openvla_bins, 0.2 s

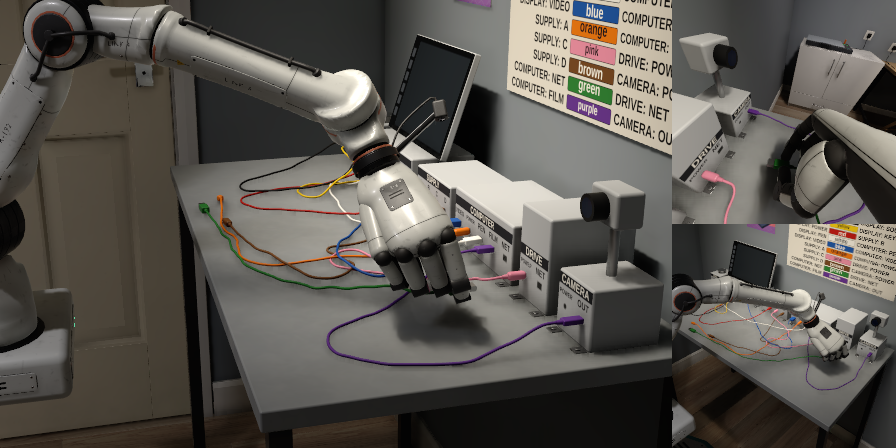R 161 94 1280, 39 81 43, 18 39 -90, 0, tips 22 52 154, 27 82 157, 9 64 89, -14 62 79, -31 60 72. Base. Camera 1327, -1 -95 -31

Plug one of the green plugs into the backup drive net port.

136 127 132 129 124 128 0 128 128 128 128 128 128 128 128 128 128 128 128 128 128 128 128 128 128
